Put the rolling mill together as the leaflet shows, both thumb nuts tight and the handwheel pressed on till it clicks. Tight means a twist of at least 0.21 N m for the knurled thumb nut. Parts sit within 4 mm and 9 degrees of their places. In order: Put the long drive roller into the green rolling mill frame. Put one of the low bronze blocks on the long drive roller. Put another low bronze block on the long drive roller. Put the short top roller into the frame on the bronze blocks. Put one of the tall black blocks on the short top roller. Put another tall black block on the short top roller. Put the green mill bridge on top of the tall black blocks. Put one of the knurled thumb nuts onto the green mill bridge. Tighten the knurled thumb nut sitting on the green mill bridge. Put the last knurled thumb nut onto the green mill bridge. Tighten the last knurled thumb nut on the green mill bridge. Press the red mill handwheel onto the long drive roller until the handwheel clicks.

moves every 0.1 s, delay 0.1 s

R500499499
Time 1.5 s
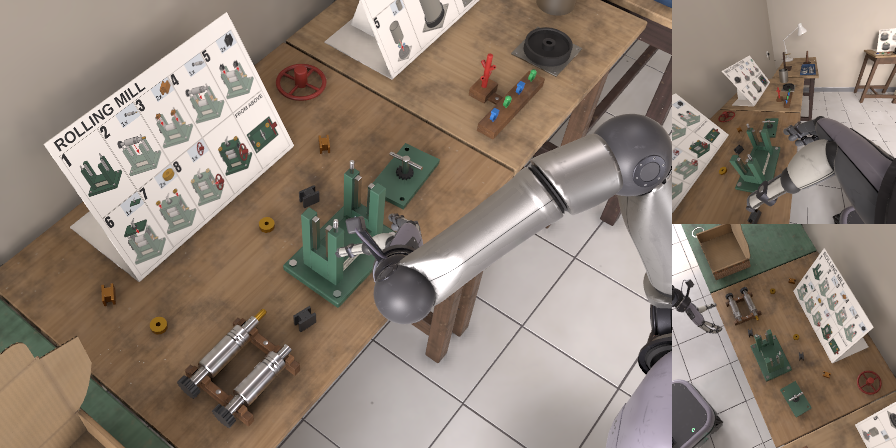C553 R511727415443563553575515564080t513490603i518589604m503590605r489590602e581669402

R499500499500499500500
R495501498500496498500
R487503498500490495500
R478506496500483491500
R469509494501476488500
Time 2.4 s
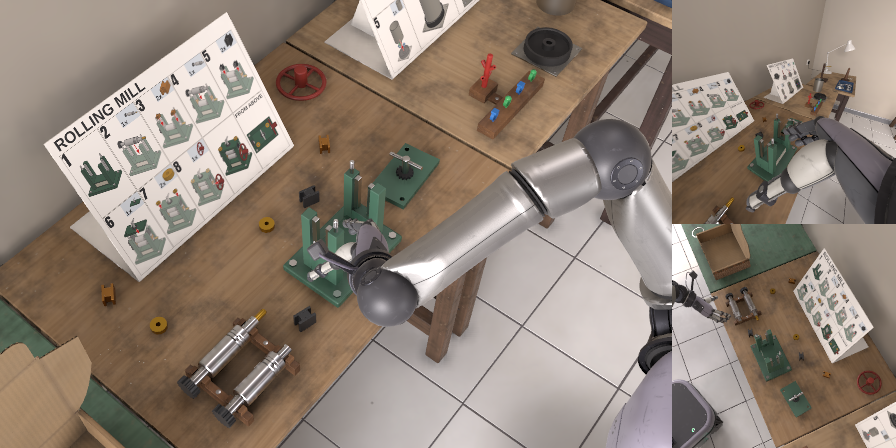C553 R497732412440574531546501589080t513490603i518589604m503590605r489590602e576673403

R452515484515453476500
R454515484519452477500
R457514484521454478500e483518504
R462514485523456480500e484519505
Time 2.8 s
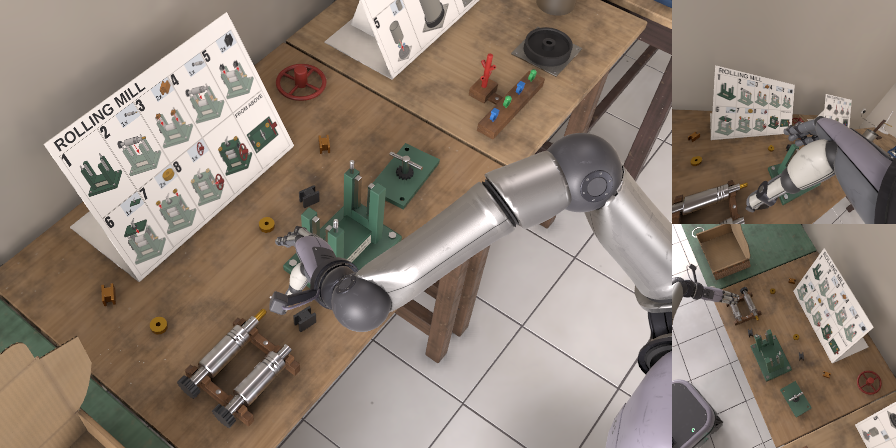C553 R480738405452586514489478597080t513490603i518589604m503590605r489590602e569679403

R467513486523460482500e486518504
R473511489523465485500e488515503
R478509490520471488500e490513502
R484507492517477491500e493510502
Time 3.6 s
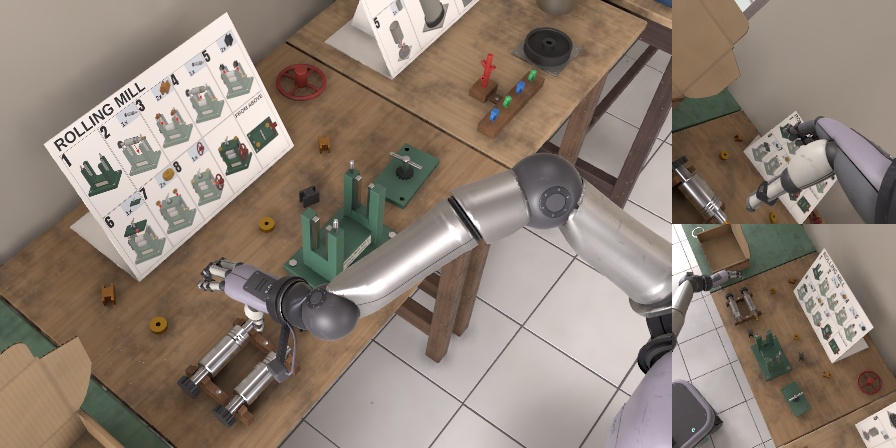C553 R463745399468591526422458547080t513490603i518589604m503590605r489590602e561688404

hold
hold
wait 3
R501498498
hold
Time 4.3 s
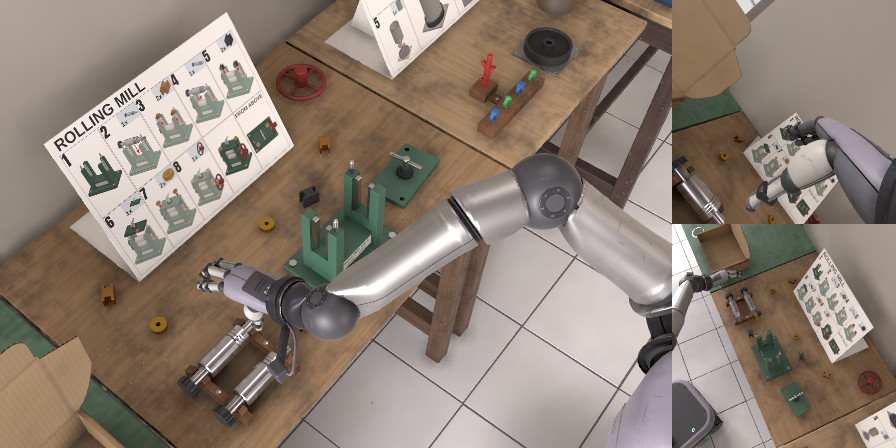C553 R463745399467591527422458546080t513490603i518589604m503590605r489590602e561688404

hold
R501499499
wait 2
R500508500t500508501i500492501m500492500r500492500
R499520500t500512501i500488501m500488500r500488500
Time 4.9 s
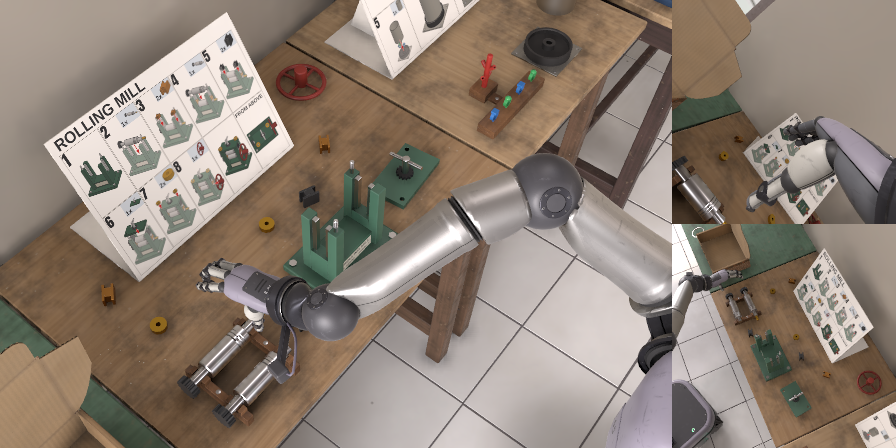C553 R463745399467591527422458546080t513491604i518587605m503588605r490588602e561688404

R498537501t500512501i500487501m500488500r500488500
R496549503t500511500i500489500m500488500r500488500
R495557504t500510500i500495500m500497500r500494500
R494560504t500502500i500499500m500498500r500498500
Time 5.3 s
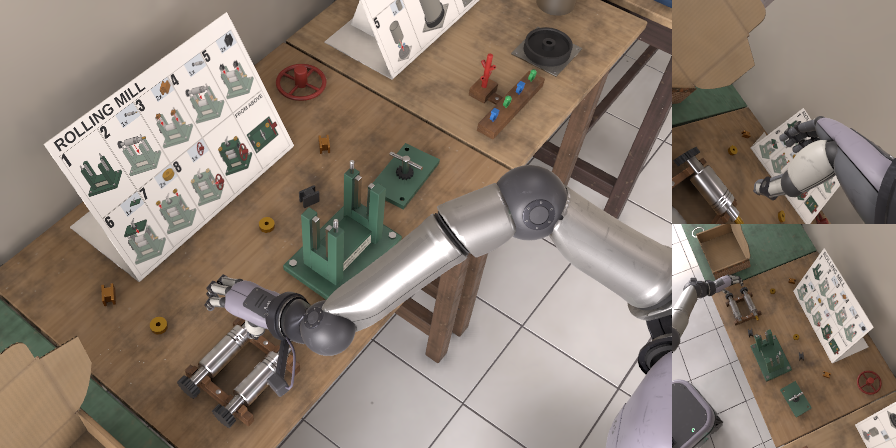C553 R462758400467591527422458546056t513505605i518573606m503574605r490574602e558693403

R493560504499500501500t500507500i500497500m500497500r500498500
R493556505t501520497i500488499m500492499
R494544505t500503500i500499500m500499500
R496531504t500494500m500500501
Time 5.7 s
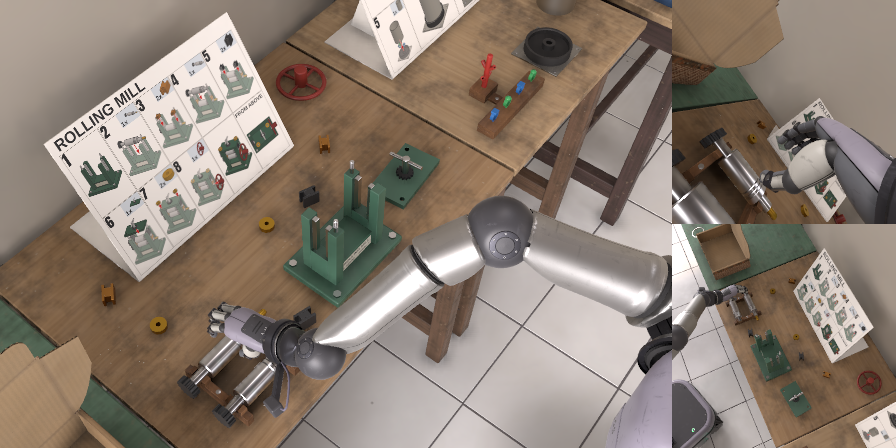C553 R459781402467591526422458547035t513519604i518565605m503569605r490571602e551709402

R498516502m500502500
hold
R500501499
hold
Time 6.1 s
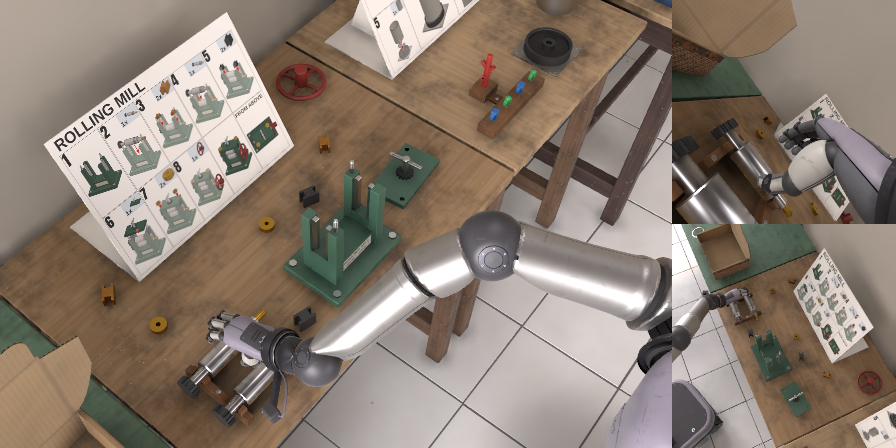C553 R458786402467591526422458547050t513508604i518571606m503571605r490571602e550713401

R501499499
R500500500
R497508503
R493519506
R490526508
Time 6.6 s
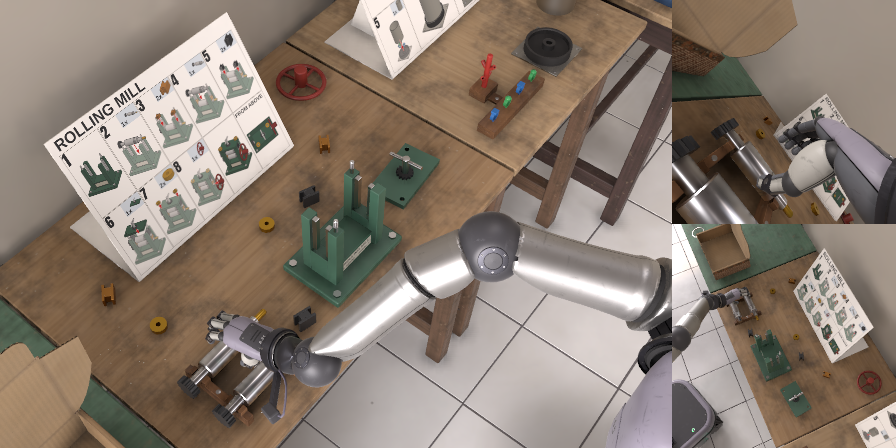C553 R458787403467591526422458547050t513508604i518571606m503571605r490571602e549714401

R489528508
R491525508
R493521507
R496513504
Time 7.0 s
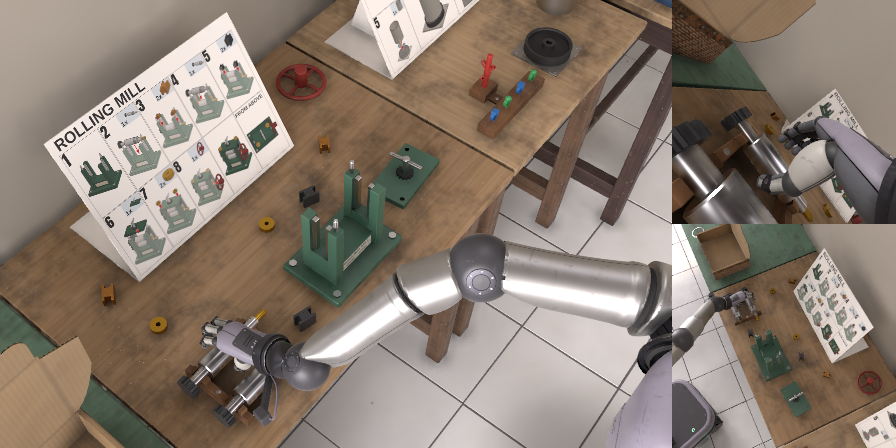C553 R454797406467591526422458547050t513508604i518571606m503571605r490571602e547726399

R498506501
hold
hold
hold
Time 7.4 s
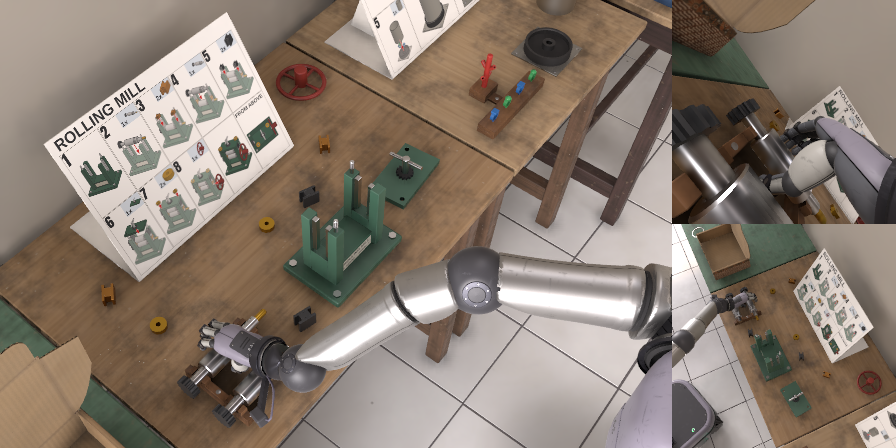C553 R453800407467591526422458547050t513508604i518571606m503571605r490571602e547729398

Rt500506500i500496499m500495500r500495500
hold
Rt500506500i500495500m500495500r500495500
Rt500504500i500495500m500495500r500495500
Rt500504500m500495500r500495500
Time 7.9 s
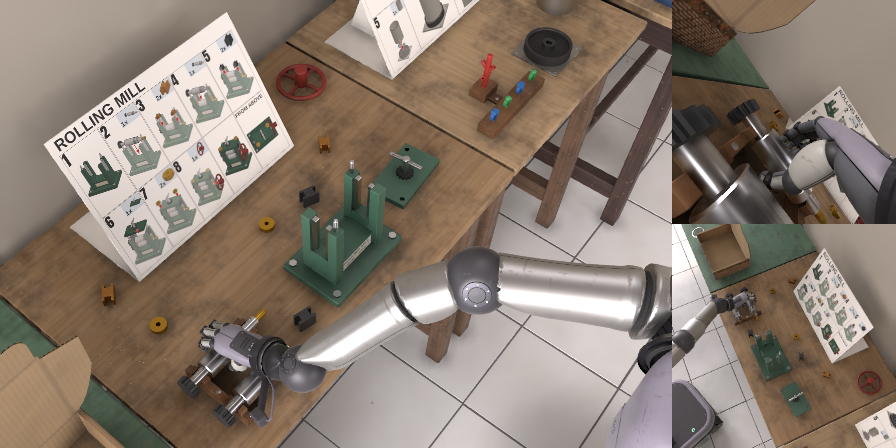C553 R453800407467591526422458547039t513514604i518566605m503566605r490566602e547729398

Rt500504500i500495500m500496500r500495500
Rt500504500i500501500m500496500r500495500
Rt499500500i500500501m500501500
Rt501514497i500492499m500497499
Rt503529490i500483496m500492497r500495499
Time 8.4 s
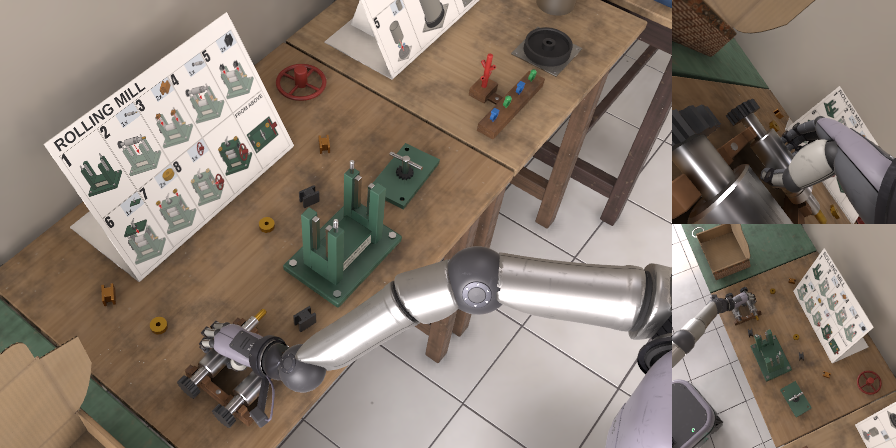C553 R452800407467591526422458547034t513517605i518564606m503562605r490560603e547729398

Rt504538483i499477493m500488496r500493498
hold
Rt504537483i499477492m501487496
Rr501493498
R501492499
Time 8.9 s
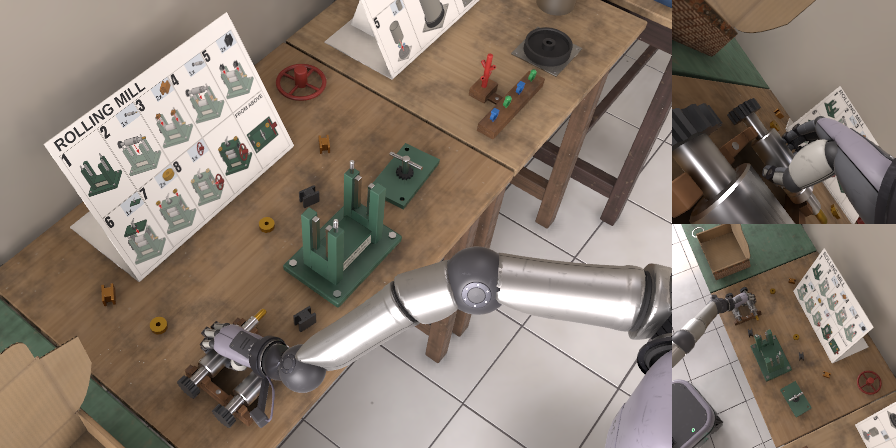C553 R452800407467591526422458547029t513520604i517562605m503561605r489559602e547729398

R501483499i500477493
R501467499
R501449499
R502435501t502539481
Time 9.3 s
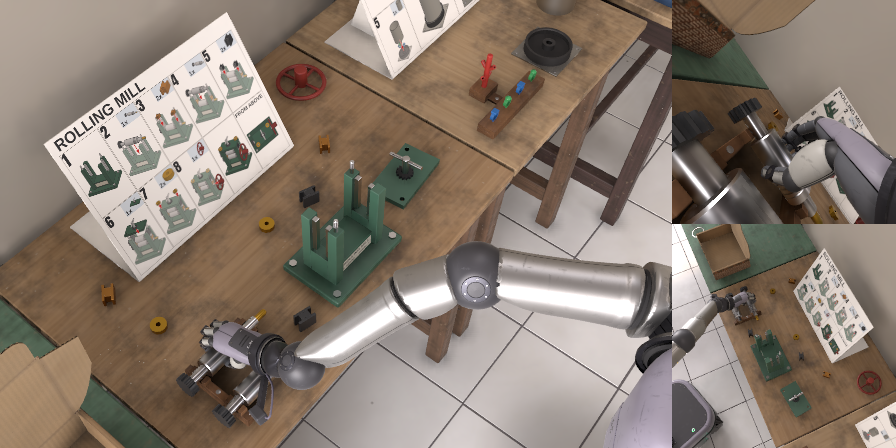C553 R452797407467591526422459547029t515519605i517561605m504560605r490558602e548725399

R505426506e512452515
R508429519
R514439536
R520453552
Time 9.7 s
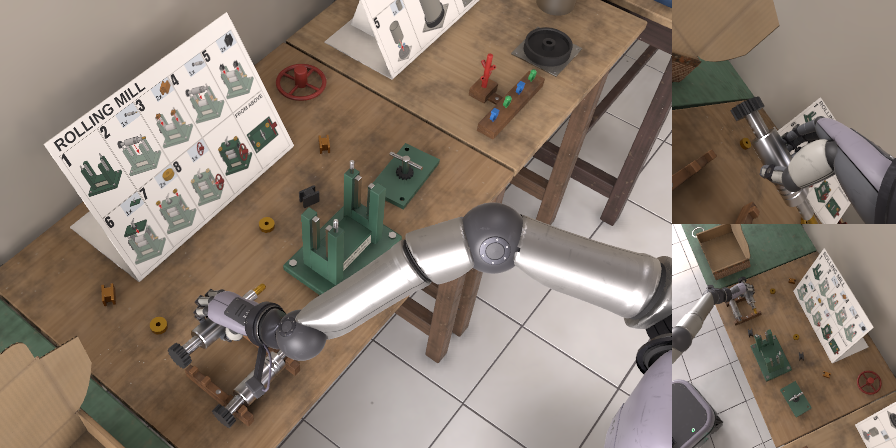C553 R453774409467591526422458547029t516519605i516561605m504559605r490557602e551709404

R524465562t500539481r500496499
R529473564
R535477561
R543477555
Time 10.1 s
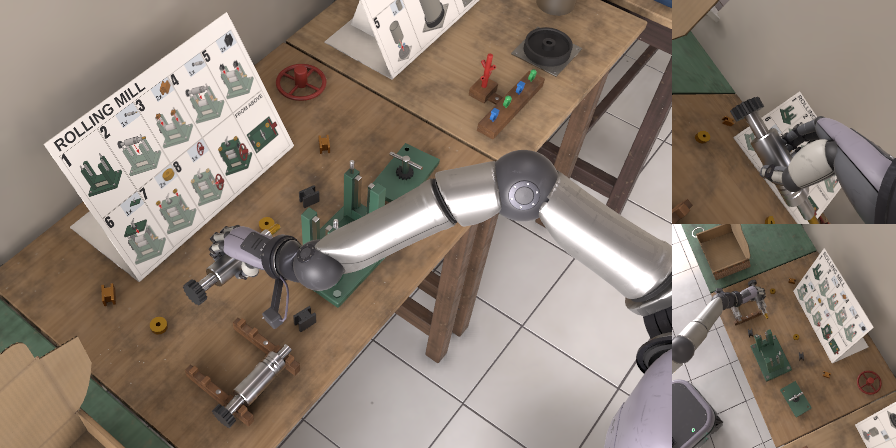C553 R460761430467591526422458547029t515519605i516561605m504559605r489557602e561699417

R551477548
R559478540t499539481i501478493m500489496e554481535
R564480532
R566487526
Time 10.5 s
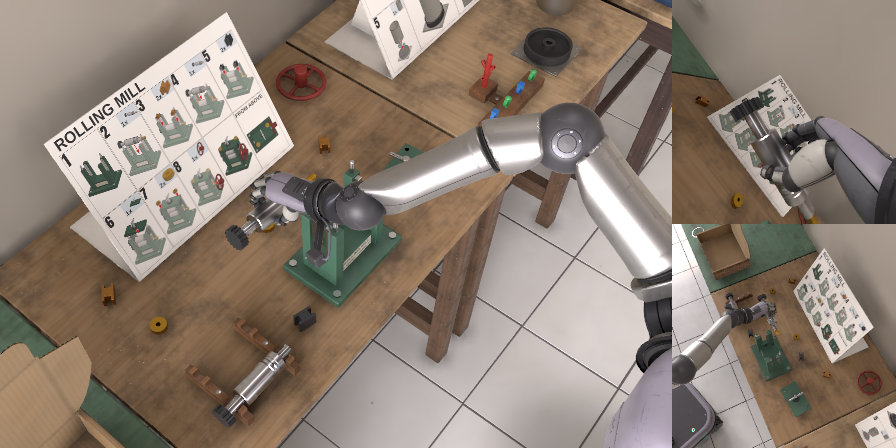C553 R479754451467591526422458547029t514518605i518561605m504559605r489557602e583690434

R565499522
R553513516t503539482i499480494
R533522509
R515520502
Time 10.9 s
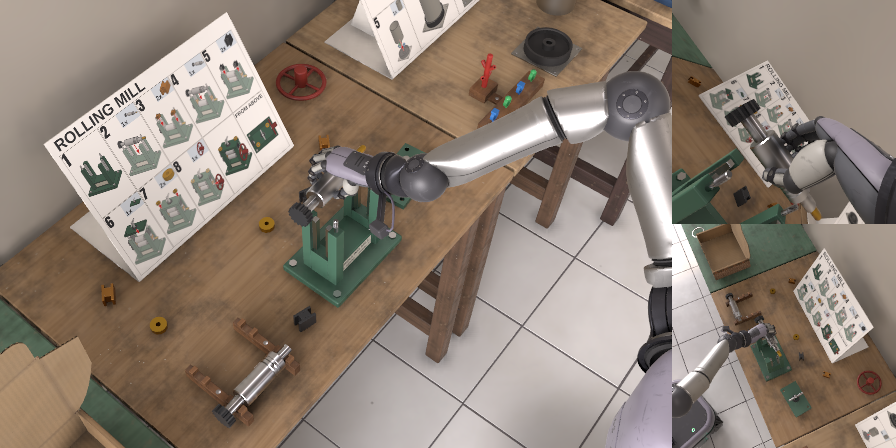C553 R498754460466591526422458547029t511518604i519560605m504559605r489559602e598690441

R505510499501500499500
R502501497
hold
hold
